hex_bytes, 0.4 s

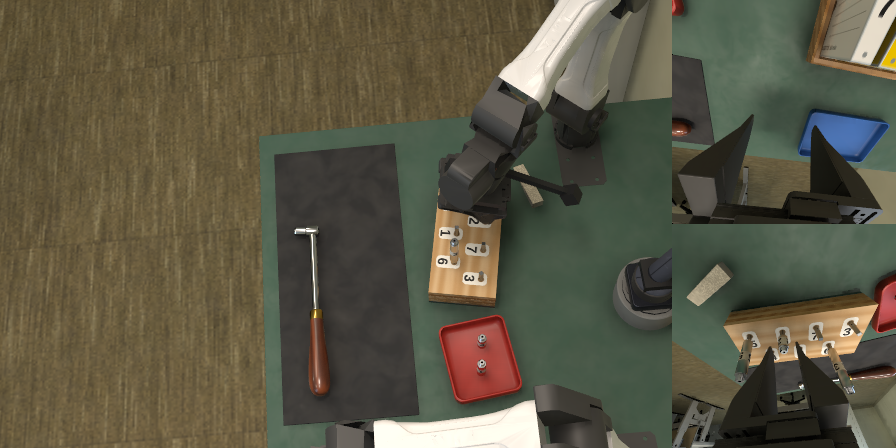R 97 1470 740, -28 96 1, -6 0 -100, 30. L -50 1449 302, -1 100 -1, 3 -1 -100, 75. Camera 1553, -8 89 44, 100 9 0

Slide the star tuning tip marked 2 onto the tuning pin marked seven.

82B8058A67FD7FD7F99A4800800800800800800000
